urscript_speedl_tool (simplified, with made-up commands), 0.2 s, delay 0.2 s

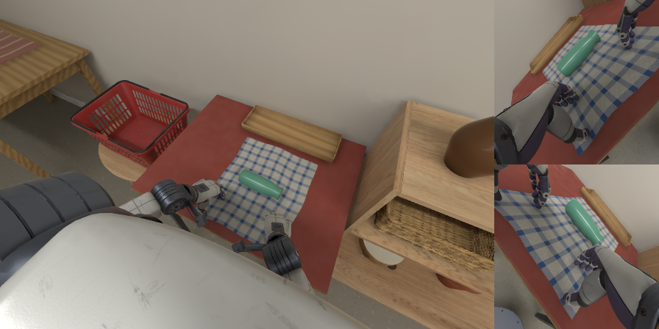R 72 714 212, 0 100 1, 9 -1 100, 64, tips 15 7 125, 21 86 126, 4 86 125, -12 87 122, -28 88 109. L -119 708 317, 0 100 1, -68 1 -73, 65, tips 15 -7 124, 21 -86 125, 4 -87 125, -13 -87 122, -28 -88 110. Base. Head 30 56. Camera 729, 0 82 57, 100 0 0

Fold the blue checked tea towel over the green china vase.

right: speedl(in_tool([0.001, 0.002, 0.001, 0.00, 0.00, 0.00]), a=5)
right: rq_move(84)
right: set_thumb([0.000, 0.000, 0.000])
right: set_index([0.000, 0.000, 0.000])
right: set_middle([0.000, 0.000, 0.000])
right: set_ring([0.000, 0.000, 0.000])
right: set_little([0.000, 0.000, 0.000])
left: speedl(in_tool([0.004, -0.002, 0.005, 0.00, 0.00, 0.00]), a=5)
left: rq_move(83)
left: set_thumb([0.000, 0.000, 0.000])
left: set_index([0.000, 0.000, 0.000])
left: set_middle([0.000, 0.000, 0.000])
left: set_ring([0.000, 0.000, 0.000])
left: set_little([0.000, 0.000, 0.000])
set_base([0.000, 0.000, 0.00])
set_head([0.00, 0.00])
